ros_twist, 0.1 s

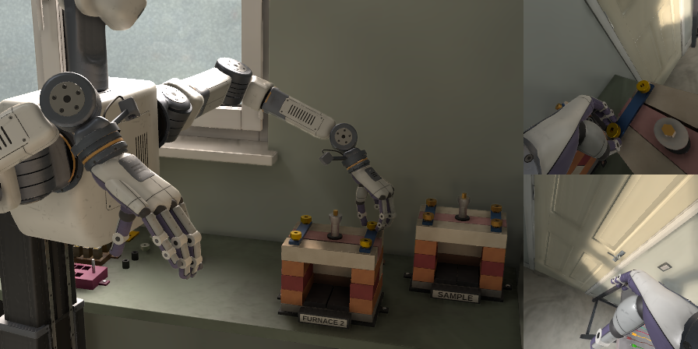R 420 -381 491, 0 0 -100, 100 0 0, 96, tips 15 -12 123, 21 106 124, 4 106 125, -13 107 122, -28 104 102. L 442 579 206, 0 1 -100, -96 27 1, 29, tips 15 -25 124, 24 -69 125, 7 -69 125, -10 -41 65, -22 -39 59. Base. Camera 929 -1181 896, -39 87 -30, 91 41 0

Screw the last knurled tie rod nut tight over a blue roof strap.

right_twist: {linear: {x: 0.000, y: 0.000, z: 0.000}, angular: {x: 0.00, y: 0.00, z: 0.00}}
right_gripper: {position: 0.096}
right_thumb: {thumb_x: 0.000, thumb_y: 0.000, thumb_z: 0.000}
right_index: {index_x: 0.000, index_y: 0.000, index_z: 0.000}
right_middle: {middle_x: 0.000, middle_y: 0.000, middle_z: 0.000}
right_ring: {ring_x: 0.000, ring_y: 0.000, ring_z: 0.000}
right_little: {little_x: 0.000, little_y: 0.000, little_z: 0.000}
left_twist: {linear: {x: -0.002, y: 0.004, z: 0.002}, angular: {x: 0.00, y: 0.02, z: 1.00}}
left_gripper: {position: 0.029}
left_thumb: {thumb_x: 0.000, thumb_y: 0.000, thumb_z: 0.000}
left_index: {index_x: 0.000, index_y: 0.000, index_z: 0.000}
left_middle: {middle_x: 0.000, middle_y: 0.000, middle_z: 0.000}
left_ring: {ring_x: 0.000, ring_y: 0.000, ring_z: 0.000}
left_little: {little_x: 0.000, little_y: 0.000, little_z: 0.000}
cmd_vel: {linear: {x: 0.000, y: 0.000}, angular: {z: 0.00}}
